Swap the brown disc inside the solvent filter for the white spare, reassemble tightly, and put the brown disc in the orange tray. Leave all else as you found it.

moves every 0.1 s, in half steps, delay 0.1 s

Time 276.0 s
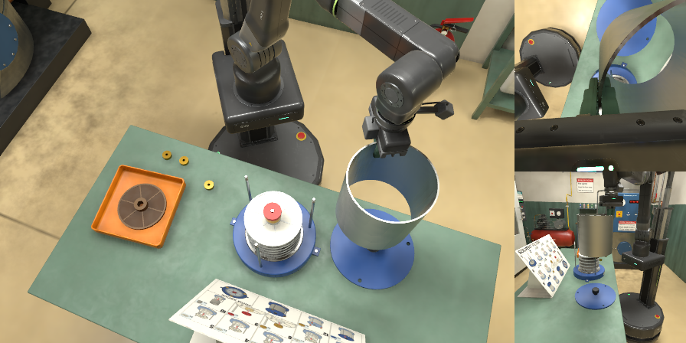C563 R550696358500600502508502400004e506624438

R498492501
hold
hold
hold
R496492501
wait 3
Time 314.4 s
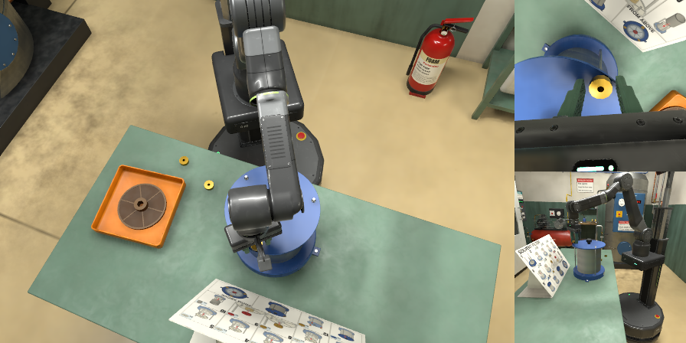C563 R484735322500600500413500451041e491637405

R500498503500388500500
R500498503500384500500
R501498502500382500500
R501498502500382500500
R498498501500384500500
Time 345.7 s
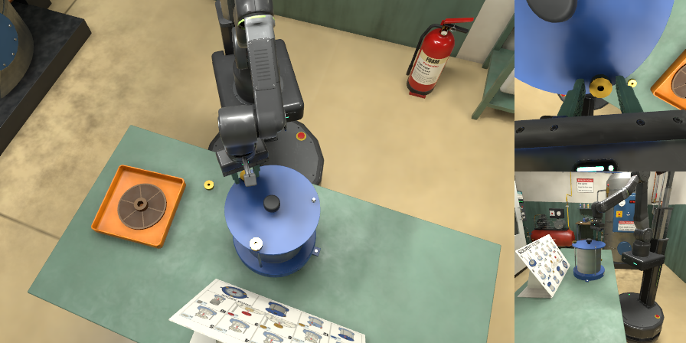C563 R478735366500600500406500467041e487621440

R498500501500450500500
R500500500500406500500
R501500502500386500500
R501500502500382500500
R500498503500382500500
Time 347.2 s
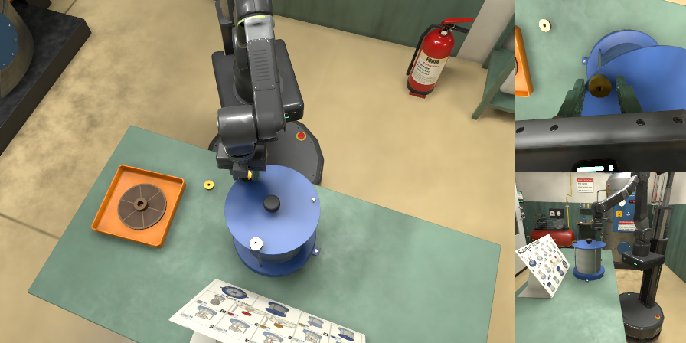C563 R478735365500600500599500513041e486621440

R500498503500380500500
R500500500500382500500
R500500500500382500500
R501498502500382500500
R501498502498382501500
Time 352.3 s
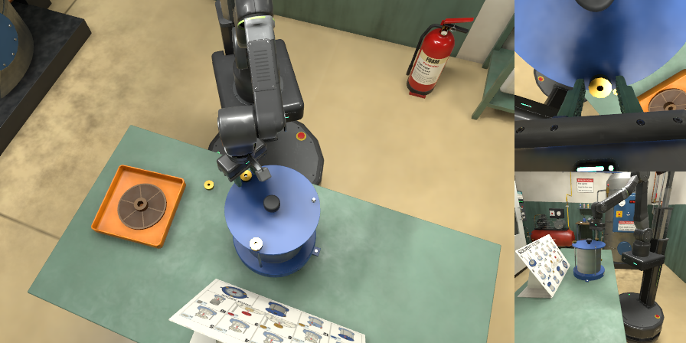C563 R478735366500600500440500420041e487621439

R501500502500382500500
R498500501500382500500
R498498501500380500500
R501498502500380500500
R501500502500382500500
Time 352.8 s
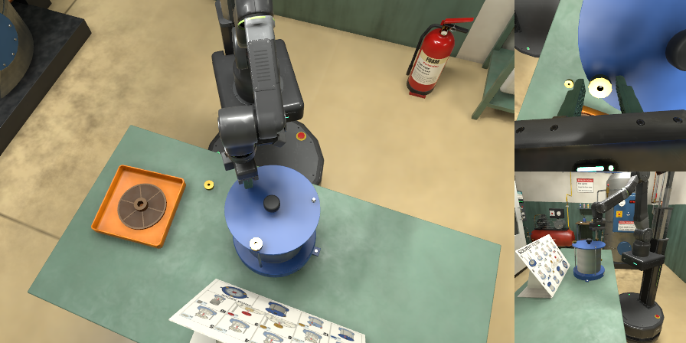C563 R478735366500600500546500411041e487621440

R501500502502382499500
R498500501502382499500
R498498501500382500500
R501498502500382500500
R501500502500380500500
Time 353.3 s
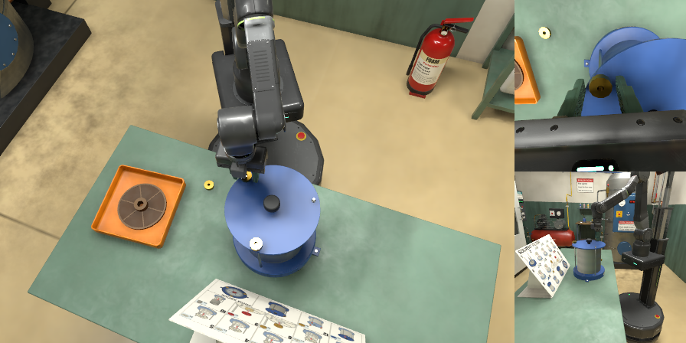C563 R478735366500600500600500502041e486621439

R500500500500380500500
R498498501500382500500
R500498503500382500500
R501500502500382500500
R501500502500382500500
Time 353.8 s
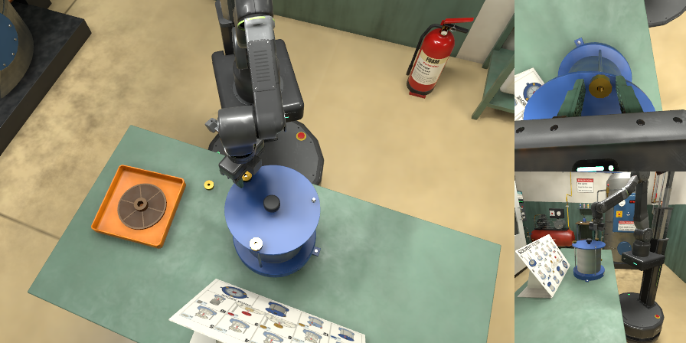C563 R478735366500600500542500591041e487622439

R500500500500382500500
R500498503500382500500
R500498503500382500500
R501498502500380500500
R500500500500380500475
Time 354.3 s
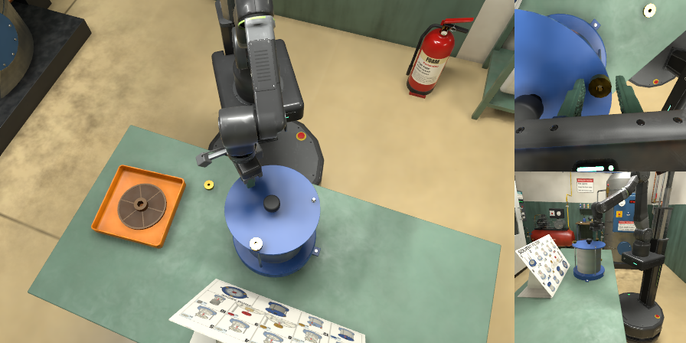C563 R478735366499600500437499578041e487621439

R500500500500382500500
R498500501500390500500
R500498503499432498500
R501498502499476498500
hold
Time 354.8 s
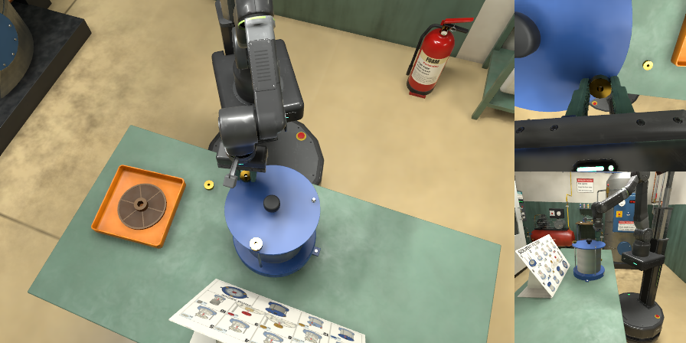C563 R478735365500600500401500513027e487621440

hold
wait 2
R501498502500550500500
R501498502500600500500
R501500502500616500500
R501500502500618500500
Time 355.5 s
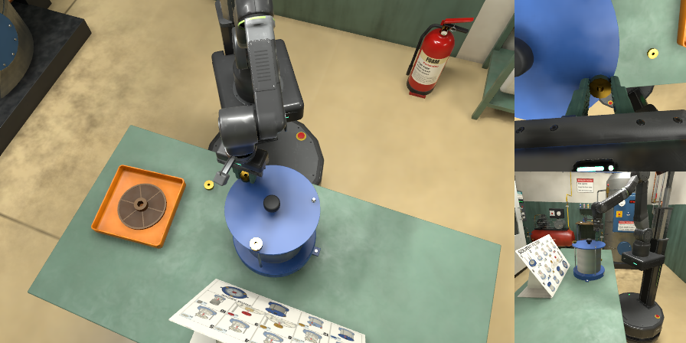C563 R478735365500600500418500557027e487621439

R501500502500618500500
R501500502500618500500
R501500502500620500500
R501500502500620500500
R501500502500618500500
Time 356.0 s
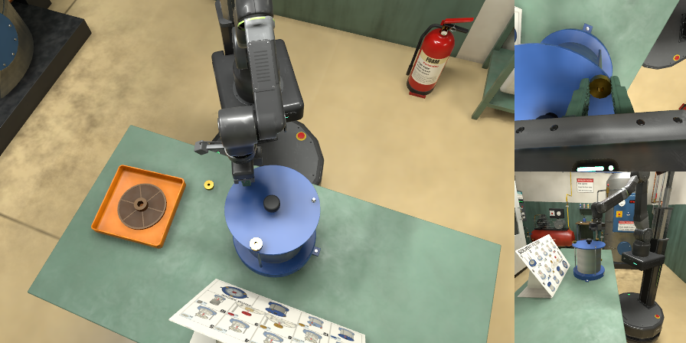C563 R478735366500600500515500599027e487622439

R501498502500618500500
R501498502500618500500
R501498502500618500500
R501498502500618500500
R501498502500620500500
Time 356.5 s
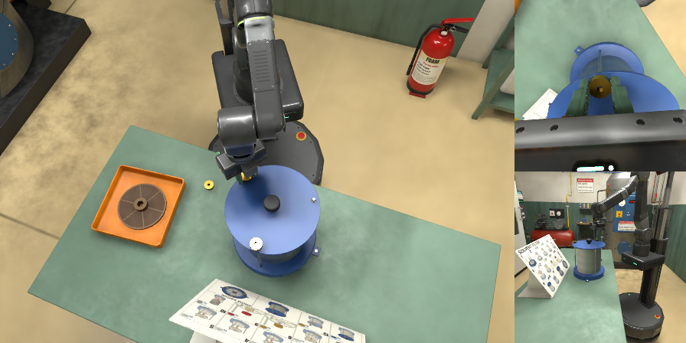C563 R478736366501600500595499530027e486622439

R501498502500620500500
R500498500501618502500
R500498500501618502500
R500500500500618500500
R500500500500618500500
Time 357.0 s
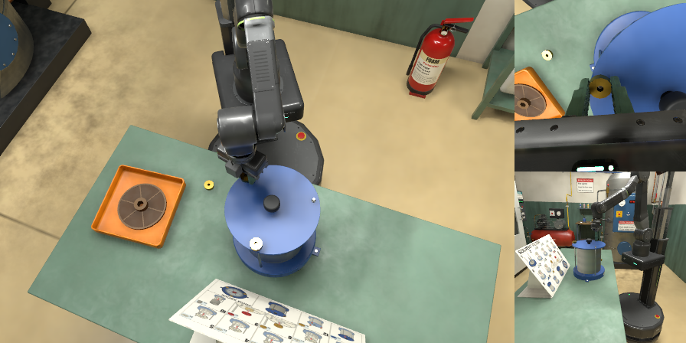C563 R478736366501600500569500427027e486622439

R500500500501620502500
R500500500501620502500
R501500502501618502500
R501500502500618500500
R501500502500618500500
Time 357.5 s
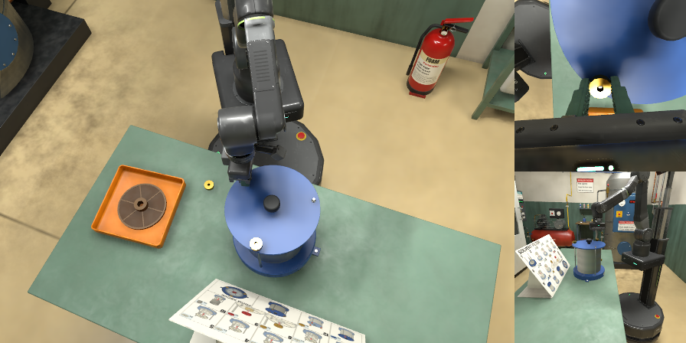C563 R478736365500600500465500406027e487621439

R500500503500620500500
R500500503500612500514
R500500503500570500500
hold
R500498500
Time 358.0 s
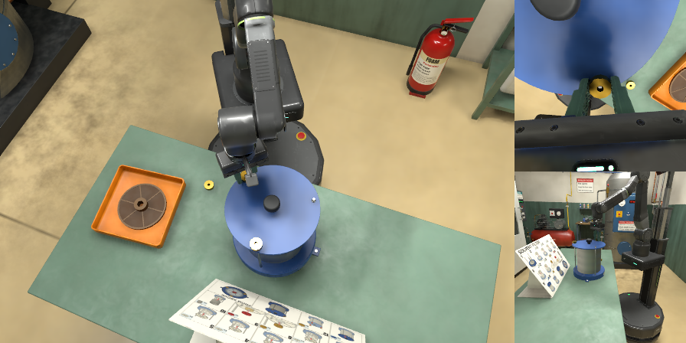C563 R478736366500600500406500466041e486621439

R500498500500492500500
R501500502500450500500
R501500502500406500500
R501498502500386500500
R498498501500382500500
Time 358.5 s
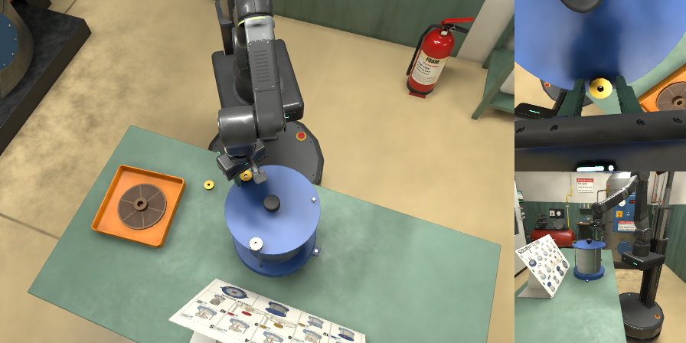C563 R478736366500600500431500427041e487622439

R498498501500380500500
R500500500500380500500
R501500502500382500500
R501500502500382500500
R501498502500382500500
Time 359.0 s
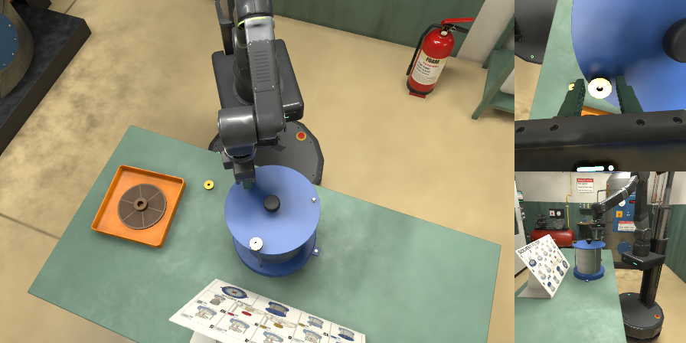C563 R478736365500600500535500406041e487622439

R501498502500382500500
R498498501500382500500
R498500501500382500500
R501500502500382500500
R501500502500380500500
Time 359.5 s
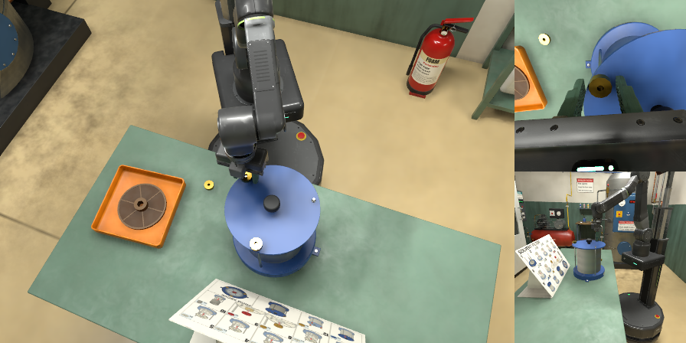C563 R478736365500600500600500490041e487622439

R500498503500380500500
R498498501500382500500
R500500500500382500500
R501500502500382500500
R501498502500382500500
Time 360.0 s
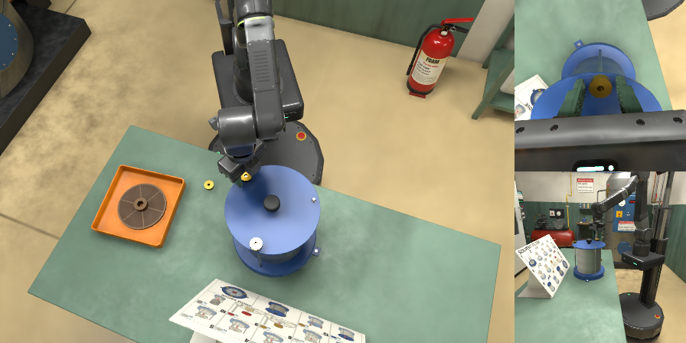C563 R478736365500600500552500585041e487622439

R500498503500382500500
R498500501500382500500
R500500500500380500500
R501500502500380500500
R501498502500382500475
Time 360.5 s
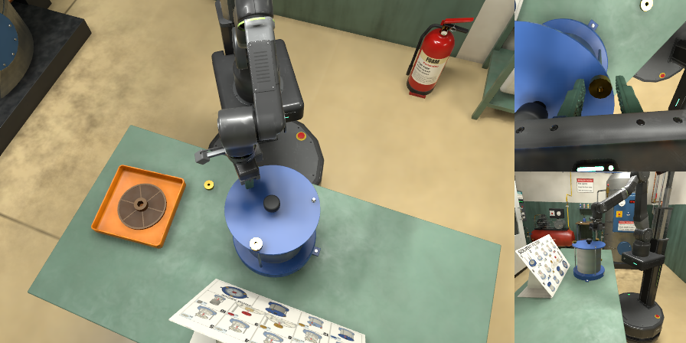C563 R478736365500600501446499584041e487622439

R500498503499382498500
R498498501499390498500
R498500501500432500500
R500500500500476500500
R501500502500496500500
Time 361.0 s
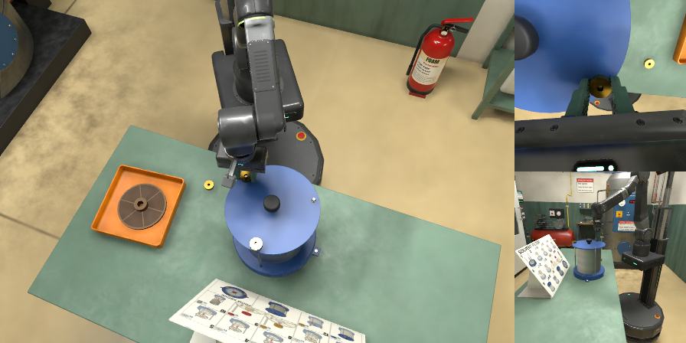C563 R478736366500600500401500514027e486622439

hold
hold
hold
R501500502500548500500
R501500502500596500500
R501500502500614500500
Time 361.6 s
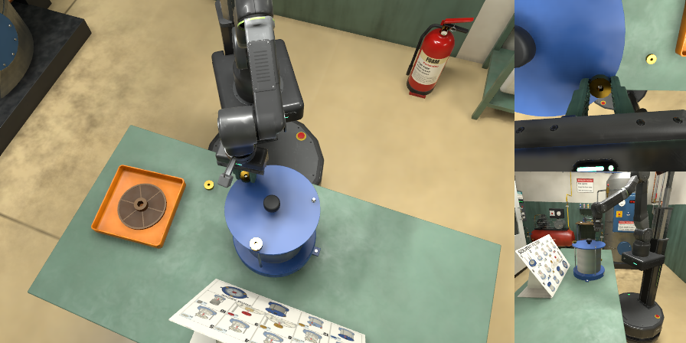C563 R478736366500600500412500547027e487622439

R501500502500616500500
R501500502500616500500
R501500502501616502500
R501500502501616502500
R501500502500616500500
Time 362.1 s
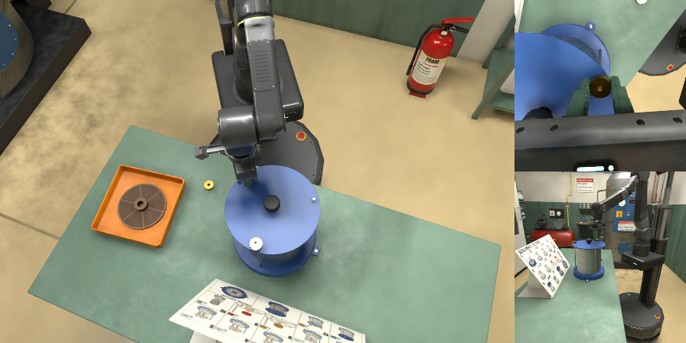C563 R478736366500600500500500600027e487622439

R501500502500616500500
R501500502500616500500
R501500502500616500500
R501500502500616500500
R501500502500616500500
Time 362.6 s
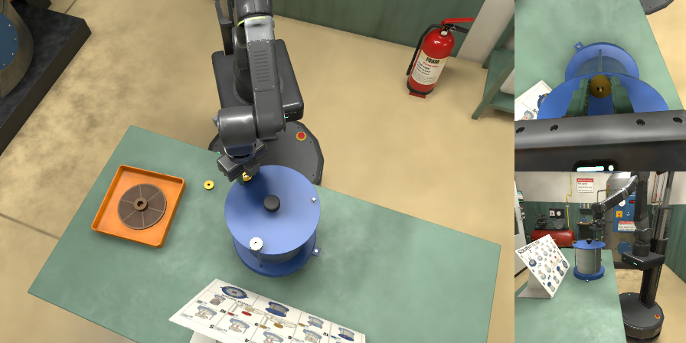C563 R478736366500600500589500546027e486621439

R501500502500616500500
R501500502500614500500
R501500502500614500500
R501500502500616500500
R501500502500618500500
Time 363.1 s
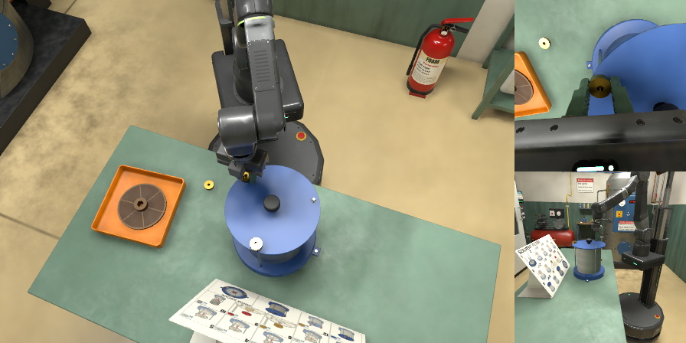C563 R478736366500600500582500443027e487621439

R501500502500618500500
R501500502500610500500
R501500502500570500500
R500500500500530500500
hold
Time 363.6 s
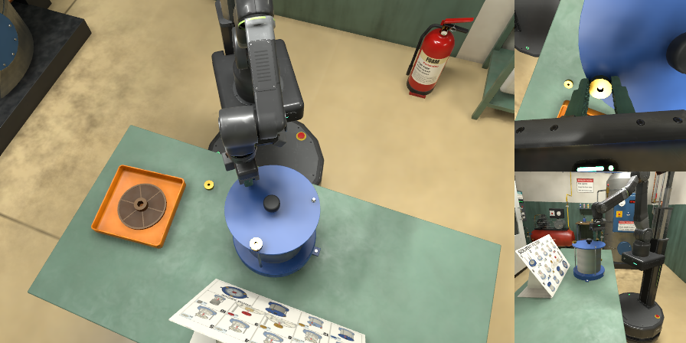C563 R478736366500600500524500403028e487622439

hold
R498500501500502500519
hold
hold
hold
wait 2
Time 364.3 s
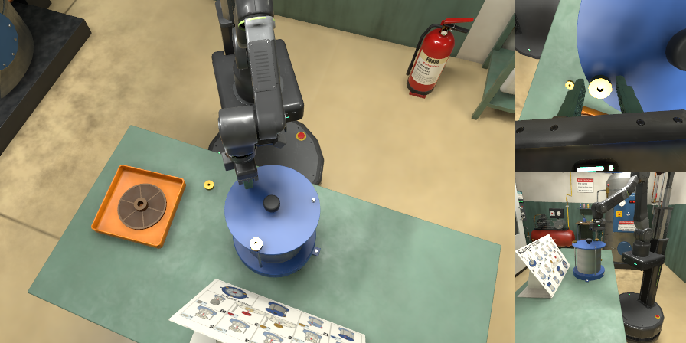C563 R478736366500600500523500403047e487622439

R501496502
R501478502
R497458502500494500500
R478456517500474500500
R454470532500454500500
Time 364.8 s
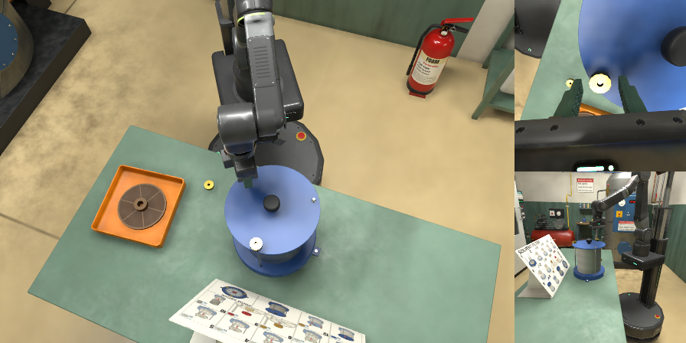C563 R477730366500600500527500404047e486620444

R432502547500448500500
R418536555500448500500
R412554557500446500500
R416562554501446502500
R426576549501444502500
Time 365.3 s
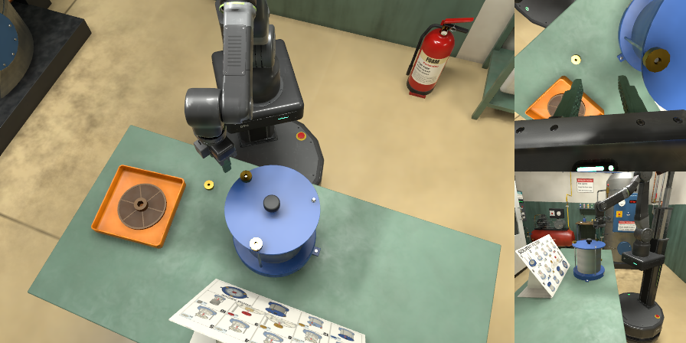C563 R457736379501600499569499428047e481620446

R440592540501440502500
R457604530500440500500
R472612519498444501500
R487612510500448503500
R498604504500452503500
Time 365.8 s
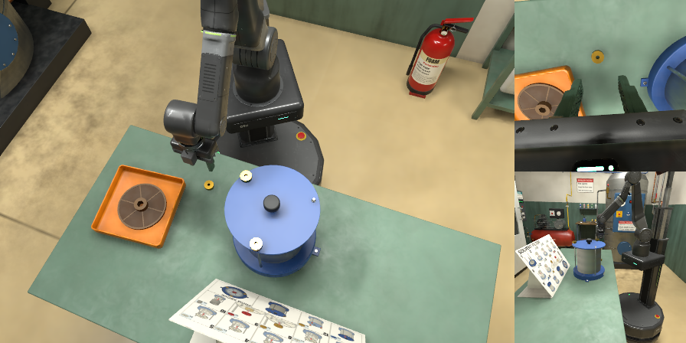C563 R444763387501600500596499473047e472627424

R501580502500464500500
R501552502500478500500
R501524502498490501500
hold
hold
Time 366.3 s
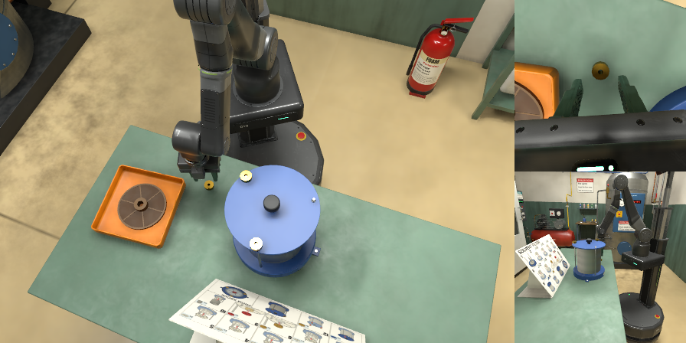C563 R444779387500600500600500497047e468634411

R501498502500500500500
hold
R500502500
R500518500
R501536502
R501548502
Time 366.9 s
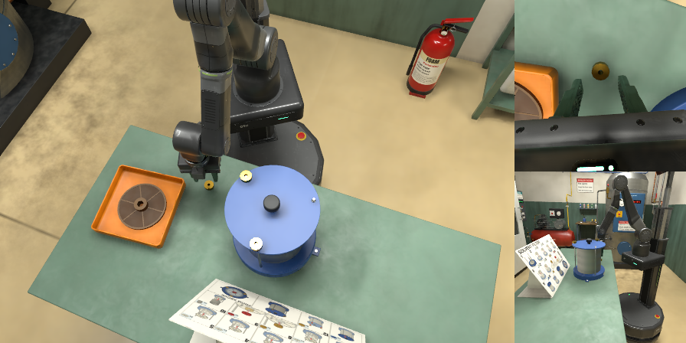C563 R444782387500600500600500497047e467637407

R501550502
R501542502
R500528503
R500514503
hold
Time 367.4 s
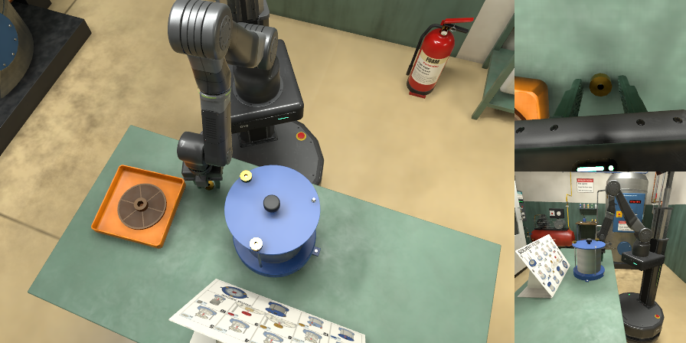C563 R444792387500600500600500497047e464644398

hold
R501498502500500500467
hold
hold
hold
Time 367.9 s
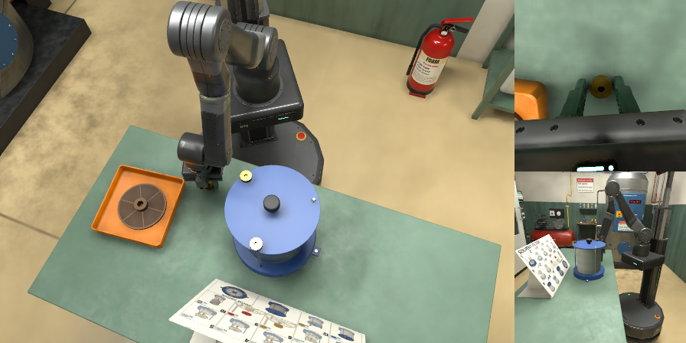C563 R444793387500600500600500497029e464644398

hold
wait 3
R501474502500496500500
R501444502500486500500
R501412502500458500500
R504388502500430500500
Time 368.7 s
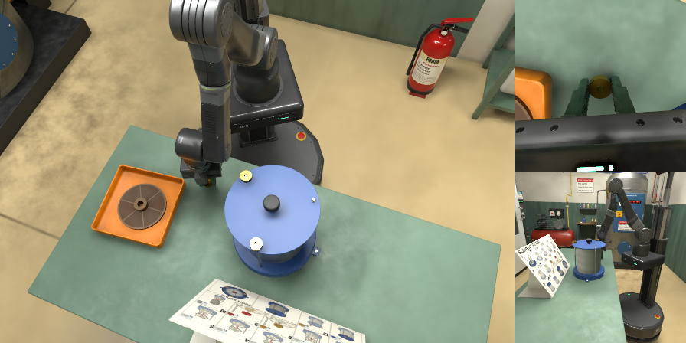C563 R444782387500600500599500512029e467636409

R510376497500412500500
R521378491500406500500
R541384481500406500500
R557392472500406500500
R569400465500408500500
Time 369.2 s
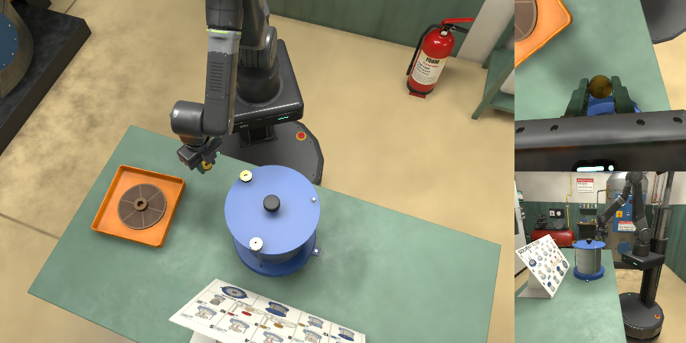C563 R452750383500600500555500583029e479622439

R574404461502410499500
R578406461502408499500
R581410458502406499500
R586420455499404498500
R594436451499400498500
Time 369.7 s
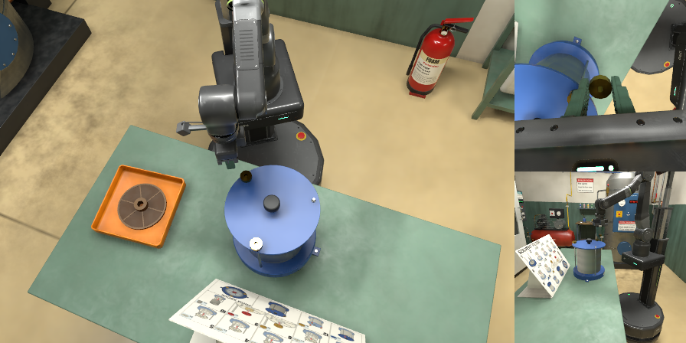C563 R473725372499600500471500596029e485619451

R601460448502398499500
R606482444502396499500
R609508442500398497500
R610530444499402498500
R606542444499408498500
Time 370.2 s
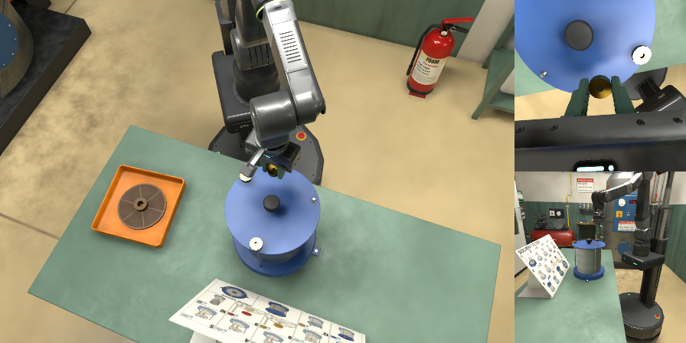C563 R501722358499600500405499532029e492622440

R597544449499418498500
R577538462500436497500
R552526476500456500500
R526512488499478498500
R508504497
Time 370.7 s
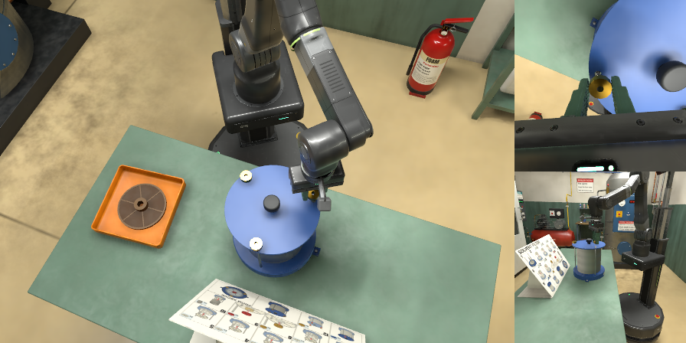C563 R519730349500600500402500481029e501626428

hold
hold
hold
hold
R498510501
R498520501
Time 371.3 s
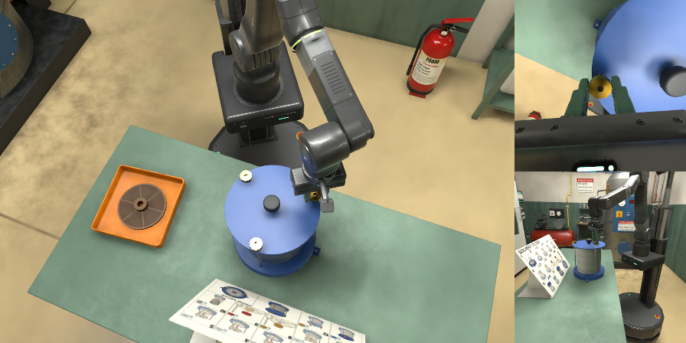C563 R519730349500600500402500481029e501627428

R498522501
R500516503
R501510502
R500502500
hold
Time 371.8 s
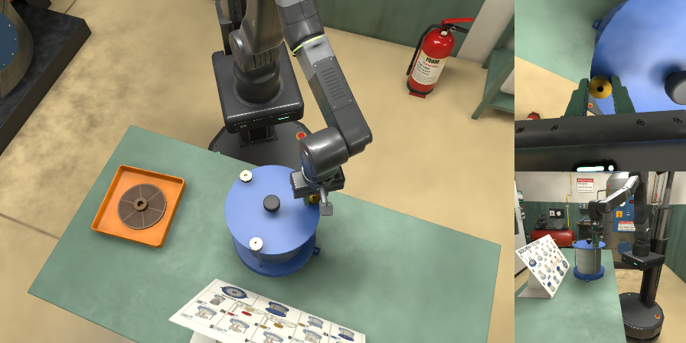C563 R519735349500600500402500481029e502627426

hold
R500502500500550500500
R500502500500600500500
R500502500500618500500
R500502500500618500500
R500502500500620500500
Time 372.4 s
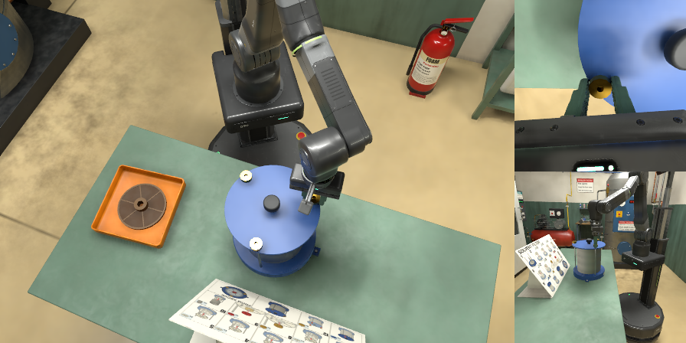C563 R519735349500600500412500548029e502628426

R500502500500620500500
R502502499500620500500
R502500499500620500500
R502500499500620500500
R502500499500620500500
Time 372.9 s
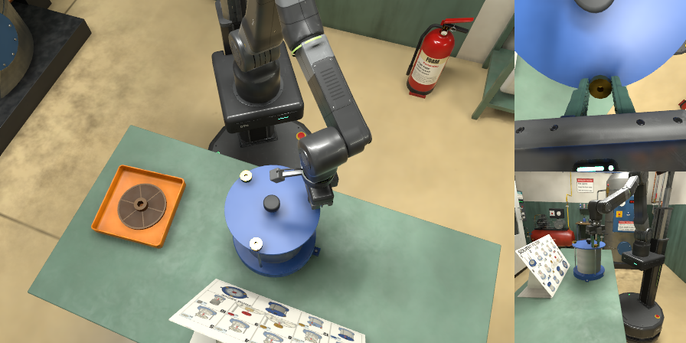C563 R519735349500600500504500600029e502627426

R502500499500622500500
R502500499500622500500
R502500499500620500500
R502500499500620500500
R502500499500620500500
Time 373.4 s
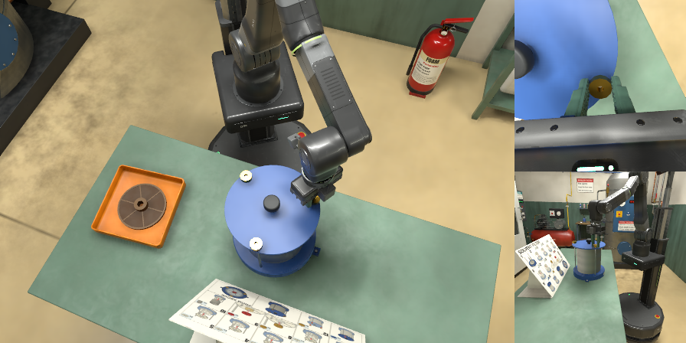C563 R519735349500600500592500540029e502627426

R502500499500620500500
R500500497500620500500
R500500497500620500500
R500500497498620501500
R500500497498620501500
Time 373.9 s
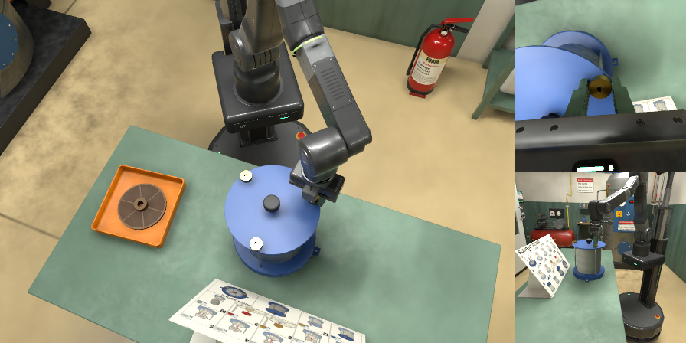C563 R519735349500600500576500435029e502627426

R499500498500620500500
R499498498500620500500
R499498498500620500500
R500498500500620500500
R500498500500620500500
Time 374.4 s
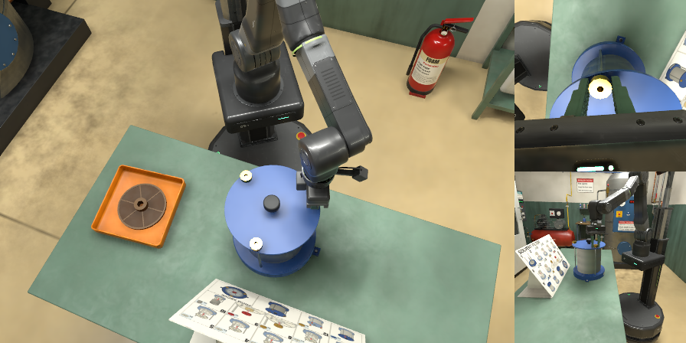C563 R519735349500600500475500403029e502628426

R500498500500612500514
R500498500500570500512
R500498500500526500500
hold
hold
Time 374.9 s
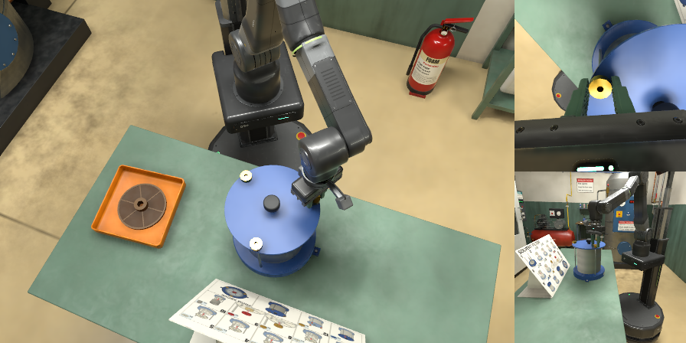C563 R519735349500600500421500439039e502628426

hold
R500500503500490500500
R498500504500450500500
R498498504500406500500
R500498503500386500500
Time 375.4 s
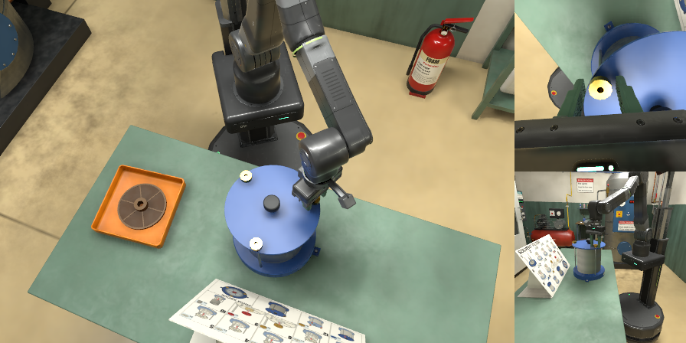C563 R519735349500600500439500421041e502628426

R500498503500382500500
R498498501500380500500
R498498501500382500500
R498498501500382500500
R500500503500382500500
